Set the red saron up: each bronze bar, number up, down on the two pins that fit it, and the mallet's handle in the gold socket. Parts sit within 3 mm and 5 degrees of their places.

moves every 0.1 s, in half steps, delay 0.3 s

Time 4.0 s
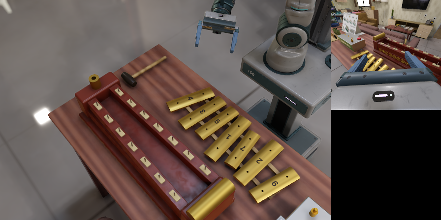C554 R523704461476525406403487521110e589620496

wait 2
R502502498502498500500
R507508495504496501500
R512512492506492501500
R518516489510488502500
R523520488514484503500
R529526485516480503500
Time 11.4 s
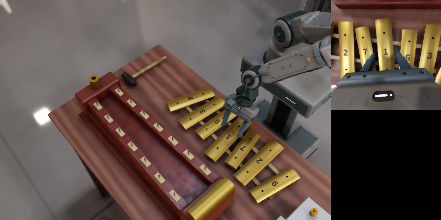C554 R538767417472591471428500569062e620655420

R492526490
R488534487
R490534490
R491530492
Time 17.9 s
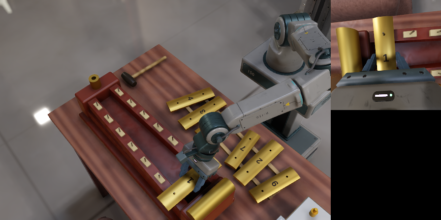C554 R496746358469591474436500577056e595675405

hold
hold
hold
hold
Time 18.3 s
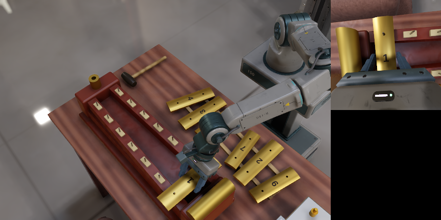C554 R496746358469591474436500577060e595675405

hold
R500500500
R500502500
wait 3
R504480503
R509458506
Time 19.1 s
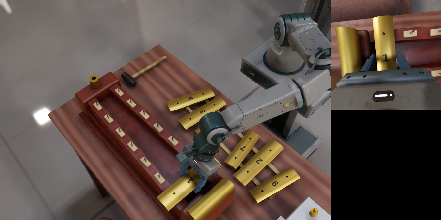C554 R497746358469591474436500577060e595675405

R520432514
R532424523
R557442534
R581472543500498500500e584460529
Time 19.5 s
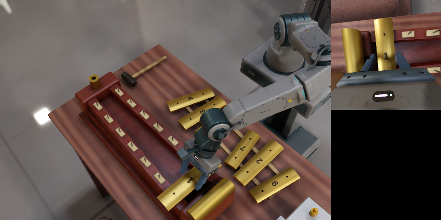C554 R498741359469591474436500577060e596673406

R597494548
R599502548
R596510550
R595520547
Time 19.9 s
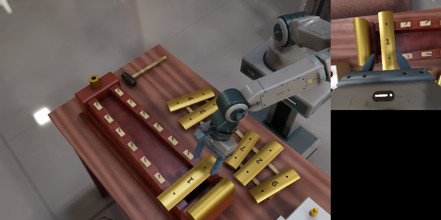C554 R511731366469591474435500576060e608663412

R591536545
R587548544502498500500e572498537
R581558543
R578564540
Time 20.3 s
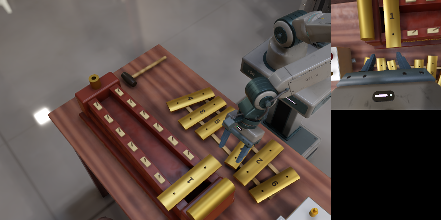C554 R531734376469591473435500576060e627656421

R574568537500500500500
R574570537e546508525
R569572534e542514516
R560574528e534522505
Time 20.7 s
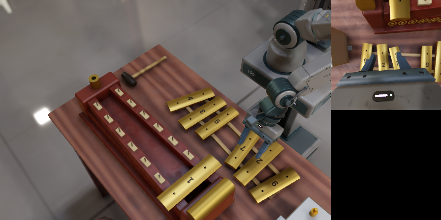C554 R548746384469591473434499575060e640656429

R534566515e518526489
R513550505
R500528500
hold
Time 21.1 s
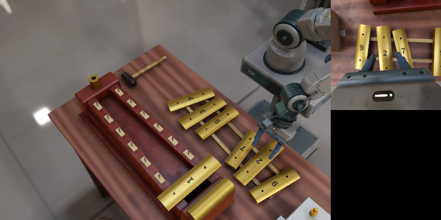C554 R562761391468591473434499575060e649659432

R500500500
hold
R500502498
R495514495
R492528490
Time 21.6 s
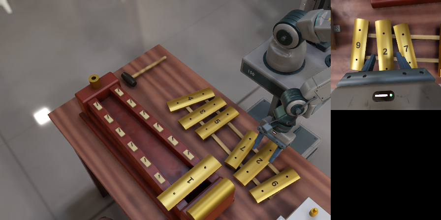C554 R562766391469591473434499575060e649662429

R488536489
R488534489
R489530492
R491526492
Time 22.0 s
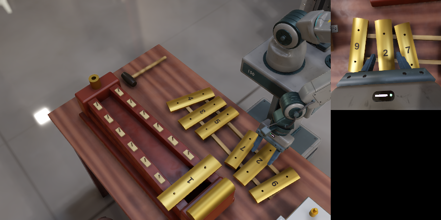C554 R561770389469591473434499575060e648665427

R495516497
hold
R500500500
hold
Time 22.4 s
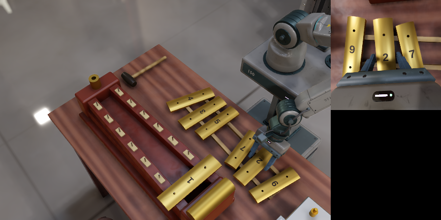C554 R559777388469591474434499575060e646670421

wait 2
R500498502500500500460
R500500500500500500460
R500500500500500500460e506508499
R500500500500500500490e506508499
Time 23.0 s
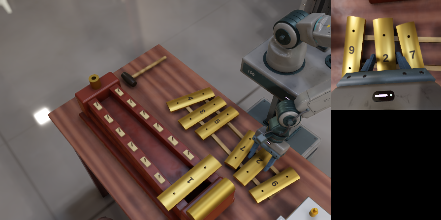C554 R559777387469591473434500575060e646671421

R500500500500500500490e502504500
R500500500500500500490
hold
hold
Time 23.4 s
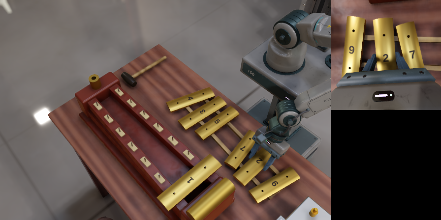C554 R559777388469591473434500575054e647672421

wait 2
R500482500
R500458500
R495426503e495440538
R492400511e498432551
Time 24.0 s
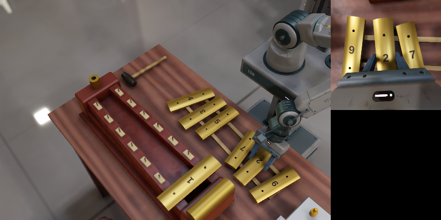C554 R559777388469591473434499575054e647672421

R485390515e499434555
R477392516
R463400513
R448406506
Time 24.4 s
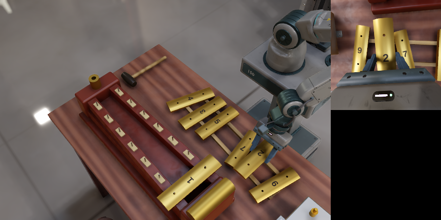C554 R558761389469591474434499575054e646661428

R431420499
R416436490e448492473
R406454481
R401470476
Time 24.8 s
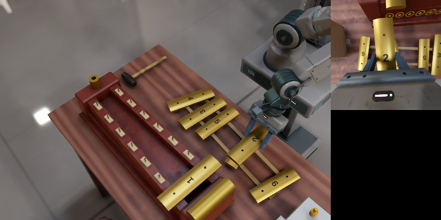C554 R550741391469591474434499575054e643651436

R400484472498502502500
R398494470
R400498468
R400500468e414534452
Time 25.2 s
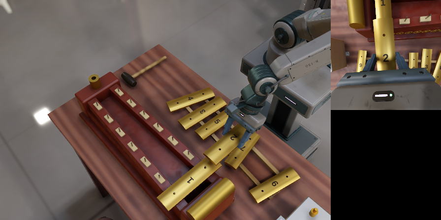C554 R530734387469591474435499576054e630650428

R400500468
R400500468
R402500468
R410502472500502500500
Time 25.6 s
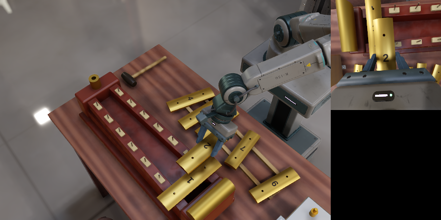C554 R508734380469591474435499576054e611655418

R431506478
R456510485
R481504492
R496498497
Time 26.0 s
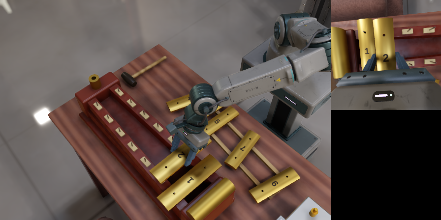C554 R488736374469592475436499577054e592663412

hold
hold
hold
hold
hold
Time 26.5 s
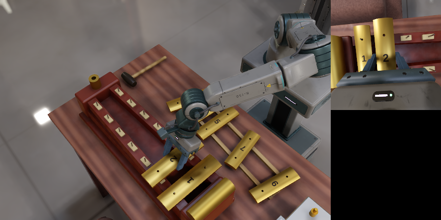C554 R484738373469591475436499577054e586667410

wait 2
R502498500
R502504500
R502512500
R502516502
R502520502
R502524502
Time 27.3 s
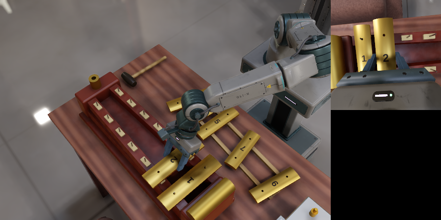C554 R484739372469591475436499576054e586667410

R502522502
R502514502
R502504502
R502498500
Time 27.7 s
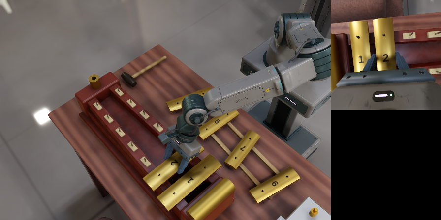C554 R485745372469592475436499576054e586669409

hold
R502496500500500500500
R500502500500500500510
R500502500500500500505
hold
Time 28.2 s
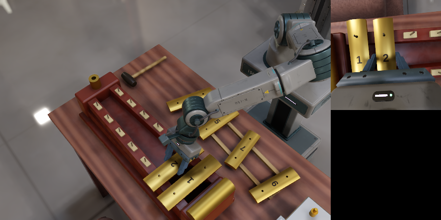C554 R484746373468591474436499577054e586670409

hold
hold
hold
hold
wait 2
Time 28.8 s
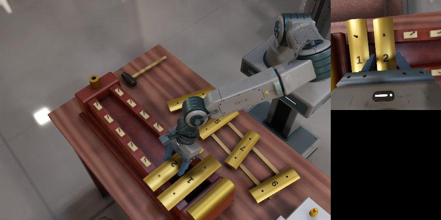C554 R484746372468591474436499577059e586670409

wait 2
R504480503
R508458510e515484507
R518432522
R523422537
R532442565500502500500
R537474591500504500500
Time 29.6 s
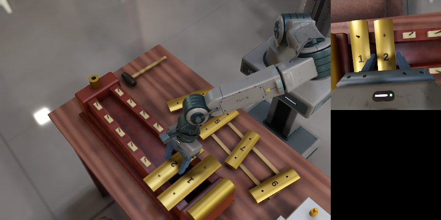C554 R485742373468591474436499577059e587668409

R541494604500504498500
R540500606502504498500e535454538
R538508605502506500500e532460535
R539518603e526462536
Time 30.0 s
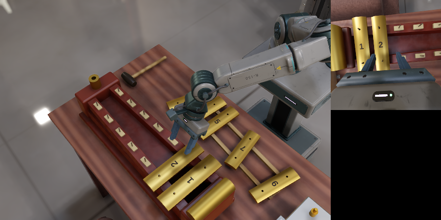C554 R492731386468591474437499577059e595657416

R539532601500504498500
R536546597500504498500
R534558588502504498500
R532566584502504500500e480486518
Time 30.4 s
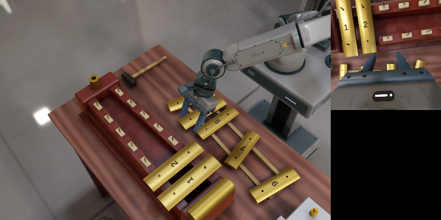C554 R500732407467591476439499579059e602647424

R530570583502504500500e469492512
R530570583500504498500e460498504
R530572577500504498500e451512488
R525576568e447532469
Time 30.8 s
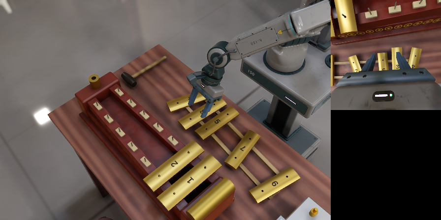C554 R507744426467591477441499581059e599642430

R517568546502502500500e451544458
R507552526e463542462
R502528509e480526478
hold
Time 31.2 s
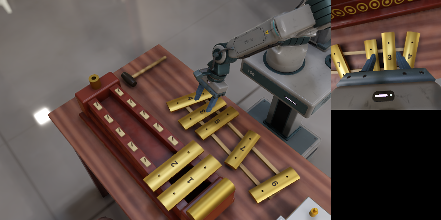C554 R513759443467592477443500582059e590644428

R500500500
hold
R500502500
R500514498
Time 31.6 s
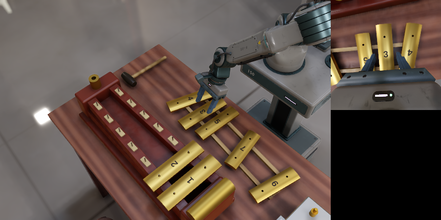C554 R514767446466592478444499583059e585650423

R498528498
R495534497
R495534497
R495530497
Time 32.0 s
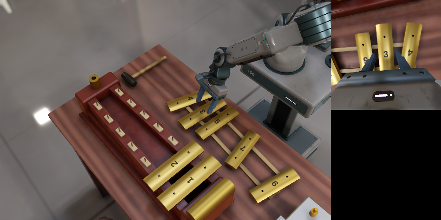C554 R514768446466592478444499583059e584651422

R495526497
R496516497
R498506500
hold
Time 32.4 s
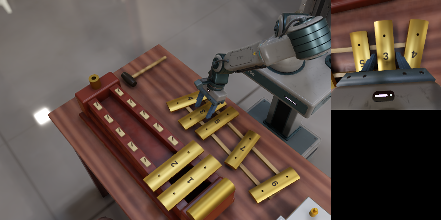C554 R513775445467592478444499583059e580658417

hold
R500500500500500500460
R500500500500500500460
R500500500500500500460
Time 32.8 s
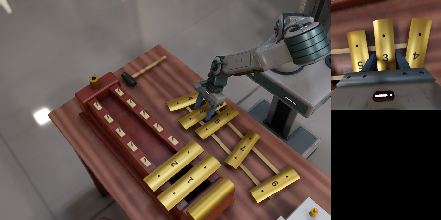C554 R513777445467592478444499583059e579661416

R500500500500500500490
R500500500500500500490
R500500500500500500490
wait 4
R500478500
R500454500e525456529
R502420498e544422554
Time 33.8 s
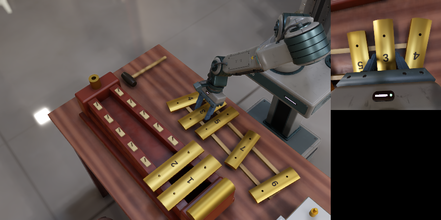C554 R513777445466592478444499583053e579661416

R505394495e561402581
R505382487498498502500e573400596
R500384480498496502500
R487394465500496502500
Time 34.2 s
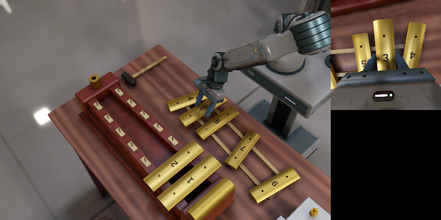C554 R513769444467592479444499583053e583652421

R473404450500496502500e553488519
R457424430500496500500e527514479
R445444418500496500500e500528461
R435466414500496502500e476536455
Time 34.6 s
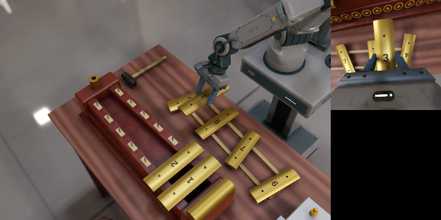C554 R513746440467592477442499582053e598635439

R433482415498496502500e465540452
R432492413498496502500
R430498413500496502500
R430500413500496502500
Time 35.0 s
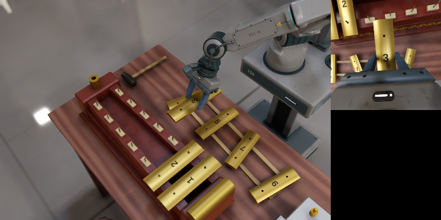C554 R502734425468592477440499580053e599641432

R430500413498496502500
R431500415498496502500
R436502422e445558469
R449506437500498502500
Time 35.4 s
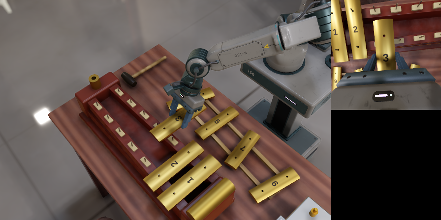C554 R488734406469592476438499578053e589651422

R466510457
R483504480498498502500
hold
R500492502
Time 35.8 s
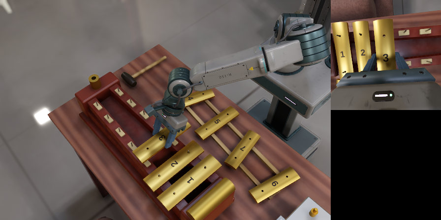C554 R475736390469592476436499577053e578662415

hold
hold
R502498502
R502504502500500500500
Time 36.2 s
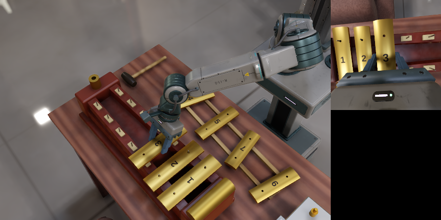C554 R472738387469592475436499576053e576664414

R500510502
R500514500
R502520500
R502524502
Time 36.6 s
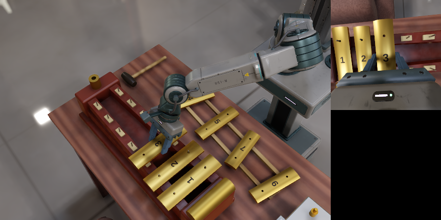C554 R472739387469592475436499576053e576665414

R502522502
R502514502
R502504500
R502498502
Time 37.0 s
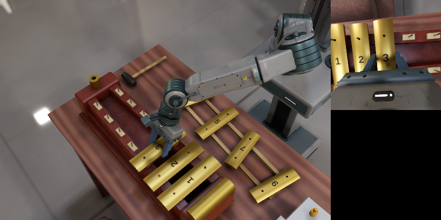C554 R472744387469592475435499576053e575667413

hold
hold
R500500500500500500510
R500500500500500500505
hold
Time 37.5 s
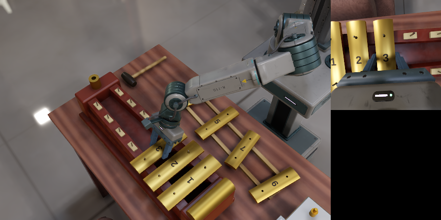C554 R472746387469592475436499576053e575667413

hold
hold
hold
R504484503
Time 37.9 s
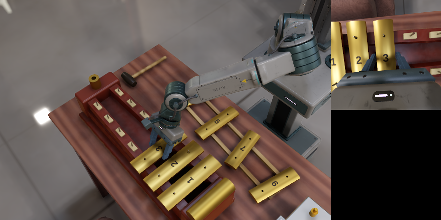C554 R472746387469592475436499576058e574667413

R509462508
R515436515
R521424529500502500500
R530440555500506500500
R537470581500510500500e542456523
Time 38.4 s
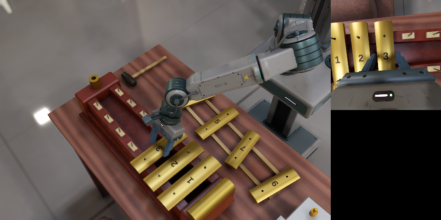C554 R473741388469592475436499576058e576665414

R540492596500512500500
R540498598500512500500
R542504598500512498500
R542510598500512498500
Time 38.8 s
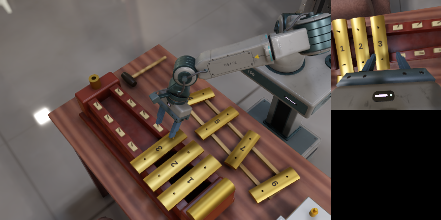C554 R480731401467592476439499580058e583656419

R540520596502512500500e522472525
R539530593502512500500e514478521
R538544587500512500500e502482521
R534552584500512500500
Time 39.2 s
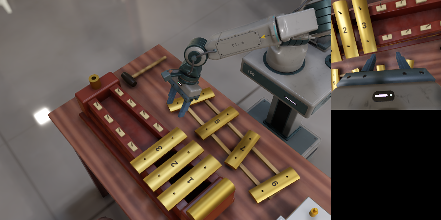C554 R489732421466591479447500585058e590647426

R533558582500510500500
R533560580502510500500
R533562580502510498500e466496509
R534562578500510498500e457508502
